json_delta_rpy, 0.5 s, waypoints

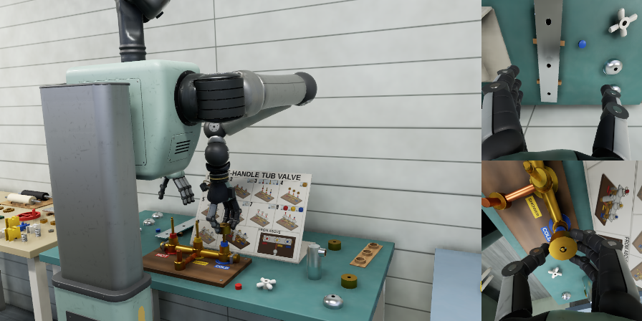R 311 -89 134, 5 -2 -100, 96 -26 6, 38, tips 0 -27 145, 23 22 146, 0 30 147, -23 18 145. L 537 269 135, 1 0 -100, 8 100 0, 126, tips 0 76 145, 23 -73 146, 0 -74 147, -23 -75 147. Base. Camera -732 -697 545, 88 45 -17, 45 -89 -4

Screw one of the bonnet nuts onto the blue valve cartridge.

{"right": {"position": {"x": -0.3, "y": 0.2, "z": -32.1}, "rotation": {"roll": 0.1, "pitch": 0.0, "yaw": 0.0}, "grip": 0.19, "thumb": {"thumb_x": 0.0, "thumb_y": 12.0, "thumb_z": -3.2}, "index": {"index_x": 0.0, "index_y": -3.1, "index_z": -0.6}, "middle": {"middle_x": 0.0, "middle_y": -14.9, "middle_z": -3.2}, "ring": {"ring_x": 0.0, "ring_y": 0.2, "ring_z": 0.0}}, "left": {"position": {"x": 0.0, "y": -0.2, "z": 0.0}, "rotation": {"roll": 0.1, "pitch": 0.0, "yaw": 0.0}, "thumb": {"thumb_x": 0.0, "thumb_y": -0.6, "thumb_z": 0.7}, "index": {"index_x": 0.0, "index_y": -0.1, "index_z": -0.1}, "middle": {"middle_x": 0.0, "middle_y": 0.1, "middle_z": 0.6}, "ring": {"ring_x": 0.0, "ring_y": 0.3, "ring_z": 0.2}}}
